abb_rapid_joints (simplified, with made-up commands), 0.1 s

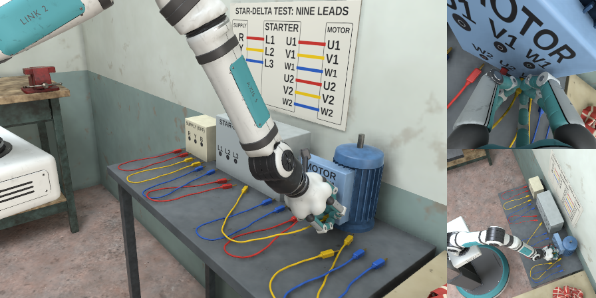R joints 36 52 102 -43 -24 133, 657 -348 55, 70 -17 -69, -43 -87 -22, 11, tips 0 -14 141, 8 -4 138, 7 9 140, -5 15 142, -13 -10 142. Torso joints 718. Base. Camera -56 -674 493, 69 63 -35, 68 -74 0
MoveAbsJ [35.9,51.8,101.6,-42.8,-23.6,132.7], v10, fine, tool0;
g_MoveTo 11.3;
Set_thumb [0.0,-13.8,140.8];
Set_index [8.0,-3.6,138.5];
Set_middle [6.6,9.1,139.7];
Set_ring [-4.9,15.2,142.2];
Set_little [-13.3,-10.3,141.9];
Set_torso [718.0];
Set_base [0.0,0.0,0.0];

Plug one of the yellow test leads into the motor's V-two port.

g_MoveTo 27.4;
Set_thumb [0.0,-25.8,144.8];
Set_index [22.0,-7.6,144.5];
Set_middle [14.6,20.1,144.7];
Set_ring [-13.9,22.2,145.2];
Set_little [-24.3,-10.3,144.9];
Set_base [0.1,0.0,0.0];
